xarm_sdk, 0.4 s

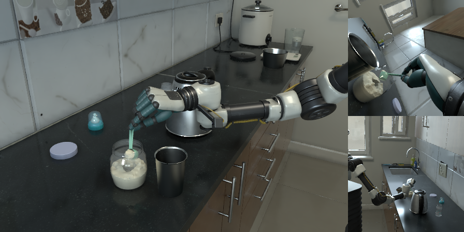R 581 -398 137, 82 -3 -57, 52 46 72, 0, tips 18 42 123, 19 53 125, 7 45 63, -10 43 56, -22 41 51. Camera 685 302 488, -26 -87 -42, -96 28 1
arm.set_servo_cartesian([581.1, -398.3, 137.3, 128.2, 23.3, 105.1])
arm.set_gripper_position(0)
arm.move_thumb(17.6, 41.7, 123.4)
arm.move_index(19.2, 53.2, 125.2)
arm.move_middle(6.6, 44.7, 63.1)
arm.move_ring(-10.1, 43.1, 55.9)
arm.move_little(-21.8, 41.4, 51.2)

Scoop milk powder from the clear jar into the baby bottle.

arm.set_servo_cartesian([567.9, -402.7, 164.4, 121.9, 24.3, 102.5])
arm.move_thumb(22.8, 57.2, 117.2)
arm.move_index(19.4, 38.9, 118.9)
arm.move_middle(6.6, 44.3, 63.2)
arm.move_ring(-10.2, 43.4, 55.7)
arm.move_little(-21.3, 41.1, 51.8)
